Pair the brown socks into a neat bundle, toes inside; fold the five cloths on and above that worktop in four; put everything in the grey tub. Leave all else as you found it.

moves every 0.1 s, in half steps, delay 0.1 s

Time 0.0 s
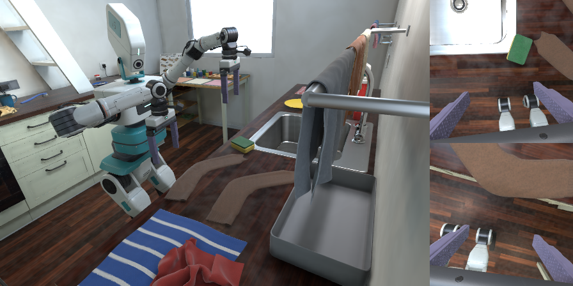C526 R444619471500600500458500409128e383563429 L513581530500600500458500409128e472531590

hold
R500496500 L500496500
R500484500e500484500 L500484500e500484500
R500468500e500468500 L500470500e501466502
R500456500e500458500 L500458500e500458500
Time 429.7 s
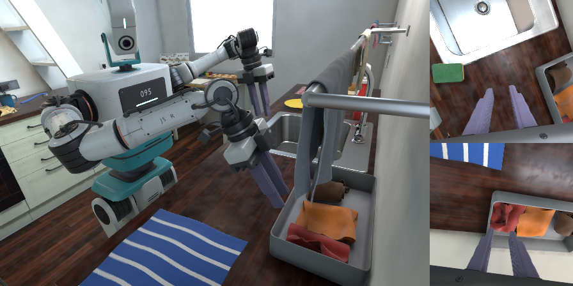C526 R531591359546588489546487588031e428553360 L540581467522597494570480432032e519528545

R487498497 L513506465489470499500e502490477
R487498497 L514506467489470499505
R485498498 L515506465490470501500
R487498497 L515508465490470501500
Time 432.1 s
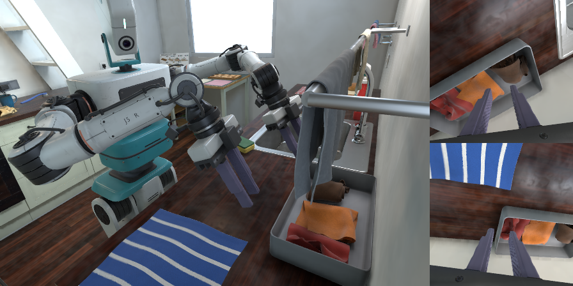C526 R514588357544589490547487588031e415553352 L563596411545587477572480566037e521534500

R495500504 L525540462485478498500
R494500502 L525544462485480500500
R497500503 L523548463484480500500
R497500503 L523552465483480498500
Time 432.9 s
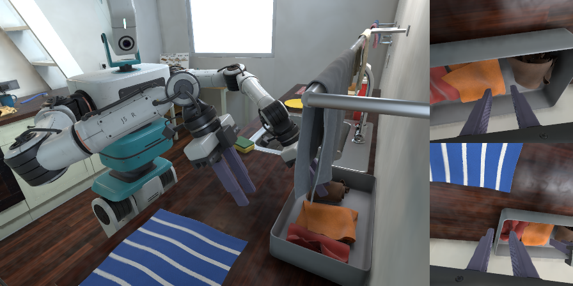C526 R512588358544589490547487588031e413553352 L574616396553581475547497588037e516550484

L508514492
hold
hold
hold
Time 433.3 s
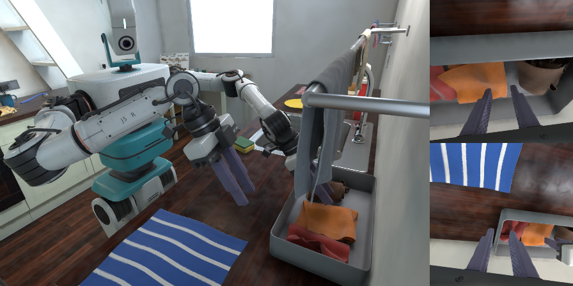C526 R512588358544589490547487588031e413553352 L575620393555580474543500590037e514553481

L509518495
L516536491
L512540492
L505530496500500500500
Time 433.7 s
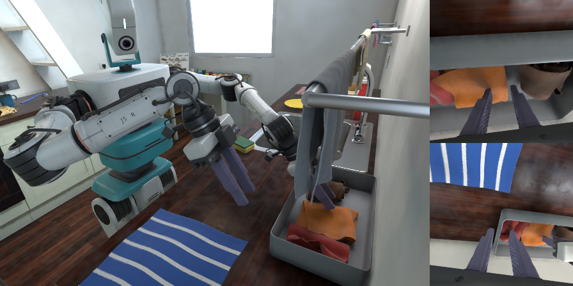C526 R512588358544589490547487588031e413553352 L578625392555580474543500590037e513556479

L500522500
R500500500 L500516500
L500510500
L500506500500500500495
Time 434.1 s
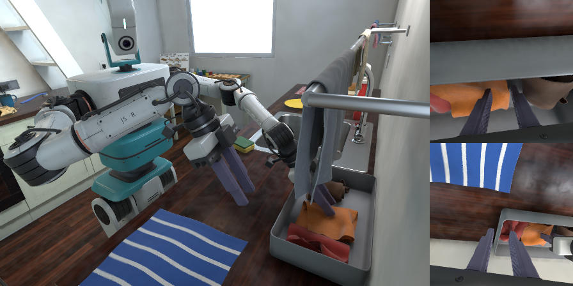C526 R512588358544589490547487588031e413553352 L578629392555580474543500590037e512560477

L499506498
L497506497500500500491
L497506497
L499506498502500501495
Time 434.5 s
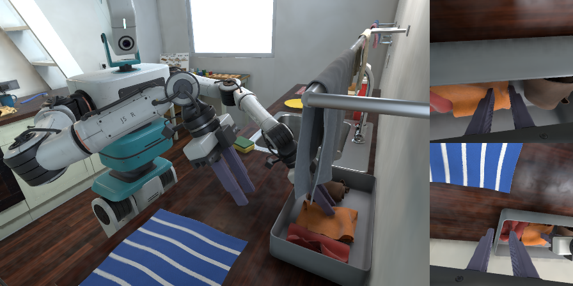C526 R512588358544589490547487588031e413553352 L578629392555579473543501590028e511560477

L498506499
L498506499500500500495
L497506497500500500500
L497506497502500501496
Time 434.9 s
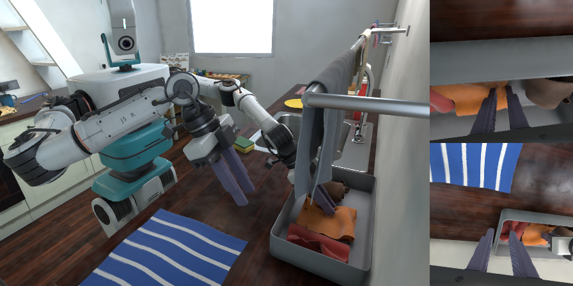C526 R512588358544589490547487588031e413553352 L577629391555579474543501590018e511560476

hold
L497506497501500502493
L496506495500500500493
L496506495
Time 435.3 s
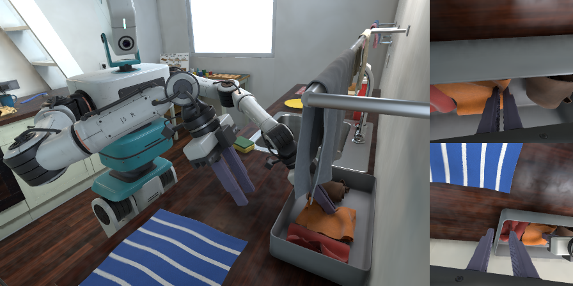C526 R512588358544589490547487588031e413553352 L577629390555580474542500591007e510561475

L497506497
L498506499501500502500
hold
hold
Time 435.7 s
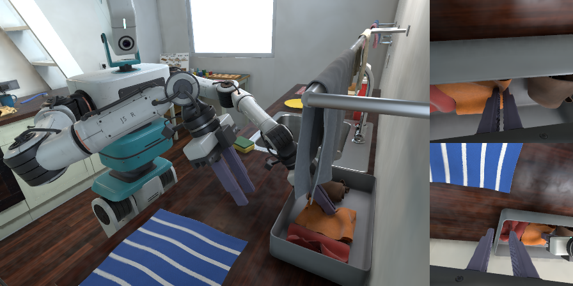C526 R512588358544589490547487588031e413553352 L577629390555579474542500591007e509561474

L498500499
L495494497
L495484495500500500495
L496476495500500500500
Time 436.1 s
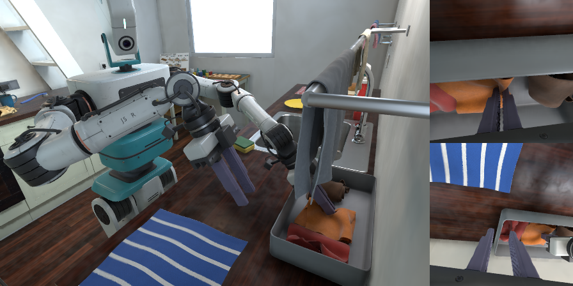C526 R512588358544589490547487588031e413553352 L576628389555580474542500591006e509560474

L494472493
L492470492
L492470492
L493468491
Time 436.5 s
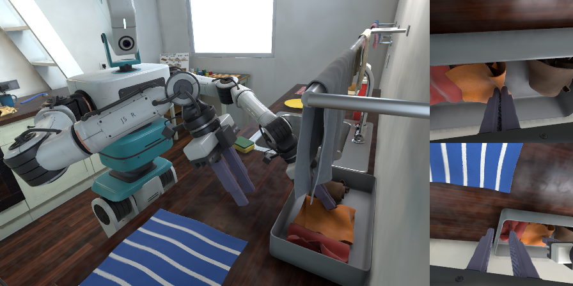C526 R512588358544589490547487588031e413553352 L575622388555580474542500591002e509557474

L491470490500502500500
L489470491
L489470491
L489472491
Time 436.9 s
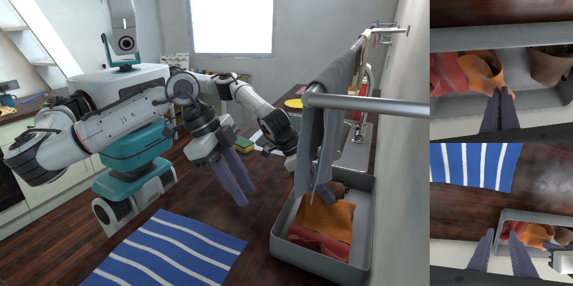C526 R512588358544589490547487588031e413553352 L573615386554580474543500590002e508554473

L490470494500502500500
L493470496
L493470498
L491470498
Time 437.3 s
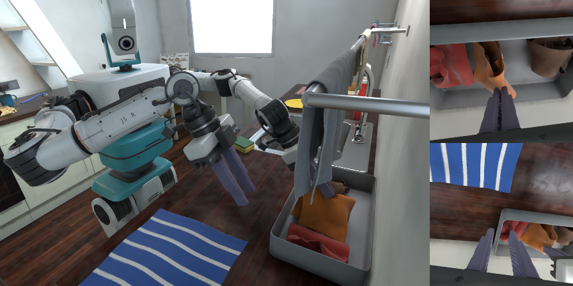C526 R512588358544589490547487588031e413553352 L571609384554580473544500590002e508550473

L492468500500502500500
L492470500
L492472502
L494476502
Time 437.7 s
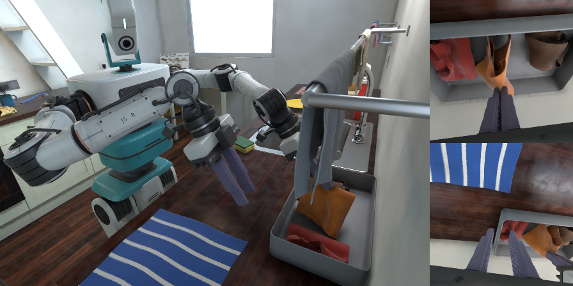C526 R512588358544589490547487588031e413553352 L569602384554580473545500589002e508546474

L496478499500502500500
L496484501
hold
L500498500
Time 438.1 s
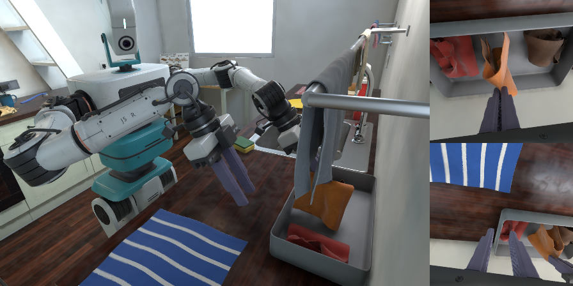C526 R512588358544589490547487588031e413553352 L568598384554580472546500589002e509544475

hold
hold
hold
hold
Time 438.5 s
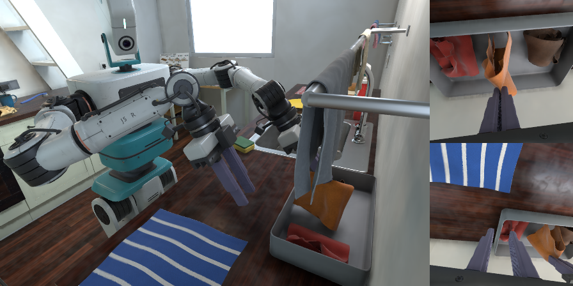C526 R512588358544589490547487588031e413553352 L568598384554580472546500589002e509543475

hold
hold
hold
hold
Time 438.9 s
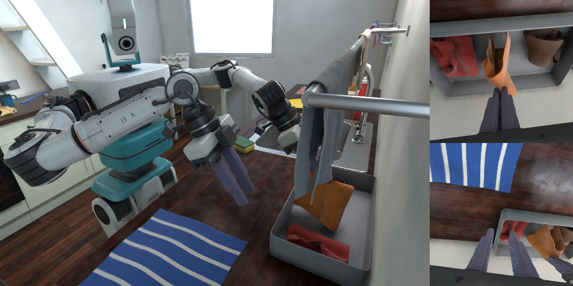C526 R512588358544589490547487588031e413553352 L568598384554580472546500589002e509543475

hold
hold
hold
hold
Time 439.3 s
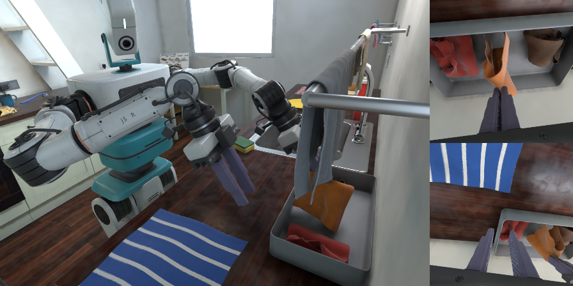C526 R512588358544589490547487588031e413553352 L568598384554580472546500589002e509543475

hold
hold
hold
hold
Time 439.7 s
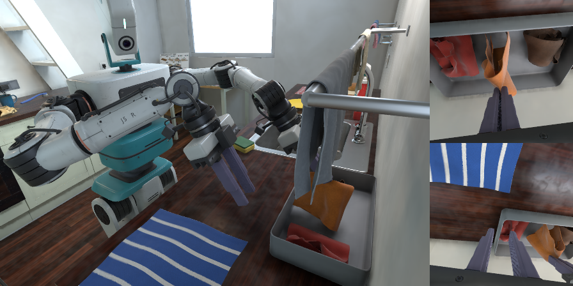C526 R512588358544589490547487588031e413553352 L568598384554580472546500589002e509543475

hold
hold
hold
hold
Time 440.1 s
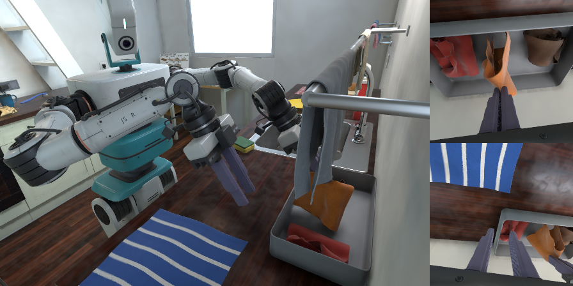C526 R512588358544589490547487588031e413553352 L568598384554580472546500589002e509543475

hold
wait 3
L498498492496504501500
L496494485492508500500
L491494475487514499500
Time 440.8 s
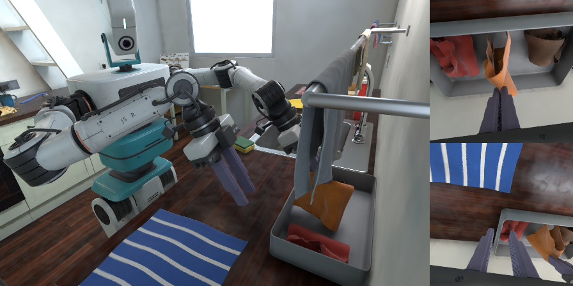C526 R512588358544589490547487588031e413553352 L568597384553579471547501588002e509543475

L486492464483520498500
L485494461479522500500
L483498461479520500500e518504526
L484500465482518501500
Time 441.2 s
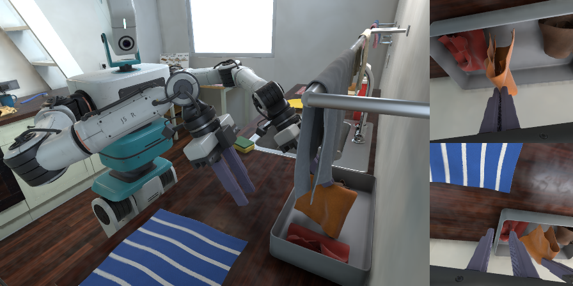C526 R512588358544589490547487588031e413553352 L565596377549574455558511581002e513544480

L482502465484516502500
L482510465484516502500
L484514465484514502500
L487514475488510501500
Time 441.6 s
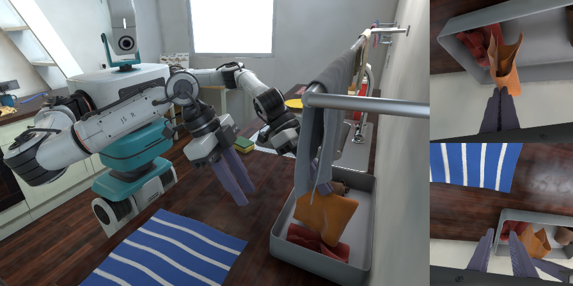C526 R512588358544589490547487588031e413553352 L561597369542568440567521571002e515547482

L489510484492506500500
L496510495496504501500
L502512501
L506514507
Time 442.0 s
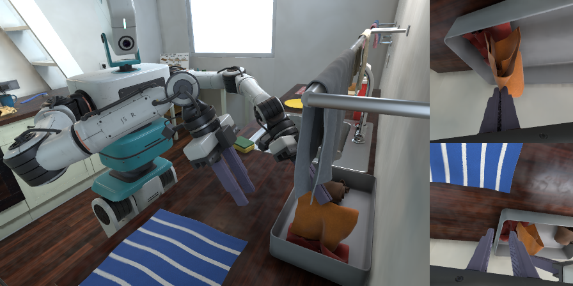C526 R512588358544589490547487588031e413553352 L559599365538564433571526565002e515551483

L505518511
L506518513
L508518514
L511516518
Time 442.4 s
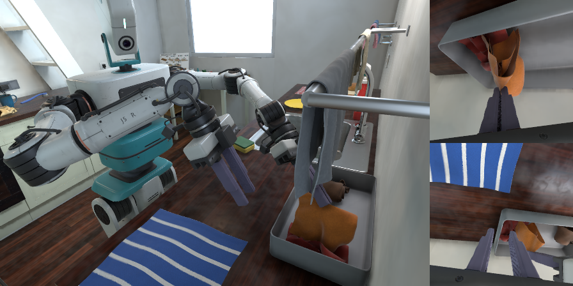C526 R512588358544589490547487588031e413553352 L560603367538564433571526565002e517552485

L511514518
L512510520
L512510522
L512510522
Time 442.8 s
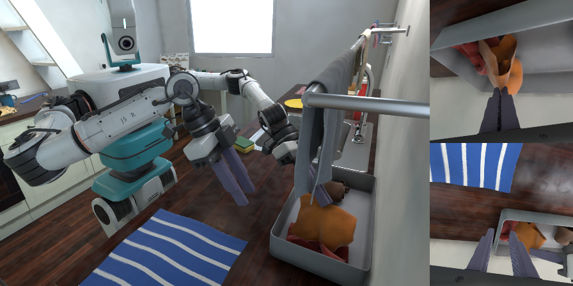C526 R512588358544589490547487588031e413553352 L563606371538564433571526565002e519553488

L515508523
L514508521
L514510521
L512510522
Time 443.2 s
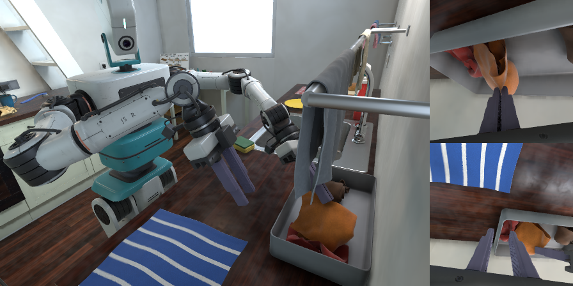C526 R512588358544589490547487588031e413553352 L566608376538564433571526565002e521554493

L512512522502498499500
L512514520
L512514520502498501500
L512514520
